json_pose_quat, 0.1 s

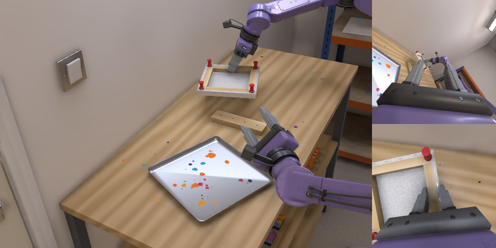R 601 -379 120, 42 -2 -91, -4 -100 1, 29. L 503 191 262, 42 -90 11, -62 -20 76, 52. Base. Camera 503 1014 819, 17 -81 -56, -98 -17 -5
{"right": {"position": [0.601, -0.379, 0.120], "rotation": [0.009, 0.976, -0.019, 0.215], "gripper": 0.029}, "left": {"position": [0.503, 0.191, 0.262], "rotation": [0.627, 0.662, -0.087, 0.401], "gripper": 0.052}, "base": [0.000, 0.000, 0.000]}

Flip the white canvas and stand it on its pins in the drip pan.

{"right": {"position": [0.611, -0.316, 0.133], "rotation": [-0.010, 0.976, 0.049, 0.214], "gripper": 0.000}, "left": {"position": [0.512, 0.158, 0.240], "rotation": [0.661, 0.668, -0.025, 0.342]}}
